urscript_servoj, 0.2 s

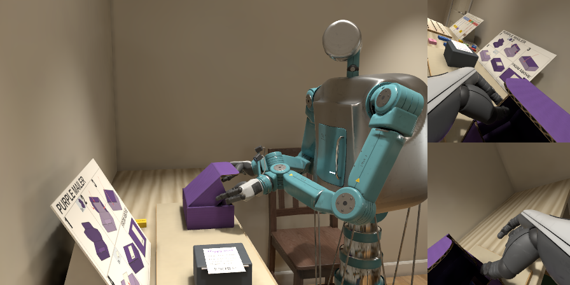R joints -1 26 -31 126 -46 -66 142, 477 -215 115, 87 33 -37, 35 -93 0, 37, tips 15 11 124, 15 83 124, 7 43 71. L joints 29 8 -64 99 -50 -89 155, 521 40 111, 88 -31 -35, -33 -94 0, 0, tips 16 -36 125, 17 -50 125, 6 -45 63. Torso joints 312. Base. Camera 716 1152 456, -15 -98 -15, -99 16 0
servoj([-0.0113, 0.4498, -0.5488, 2.1910, -0.7978, -1.1555, 2.4809]) # right
rq_move(156) # right
set_thumb([0.015, 0.011, 0.124]) # right
set_index([0.015, 0.083, 0.124]) # right
set_middle([0.007, 0.043, 0.071]) # right
servoj([0.5046, 0.1319, -1.1123, 1.7311, -0.8698, -1.5609, 2.7066]) # left
rq_move(255) # left
set_thumb([0.016, -0.036, 0.125]) # left
set_index([0.017, -0.050, 0.125]) # left
set_middle([0.006, -0.045, 0.063]) # left
set_torso([0.312])
set_base([0.000, 0.000, 0.0000])

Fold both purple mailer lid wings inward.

servoj([0.0437, 0.5590, -0.4649, 2.2465, -0.5225, -1.1681, 2.3619]) # right
rq_move(115) # right
set_thumb([0.015, 0.001, 0.124]) # right
set_index([0.015, 0.092, 0.125]) # right
set_middle([0.007, 0.044, 0.073]) # right
servoj([0.5042, 0.1307, -1.1126, 1.7276, -0.8593, -1.5582, 2.6991]) # left
rq_move(254) # left
set_thumb([0.015, -0.047, 0.121]) # left
set_index([0.018, -0.043, 0.122]) # left
set_base([0.000, 0.000, -0.0005])
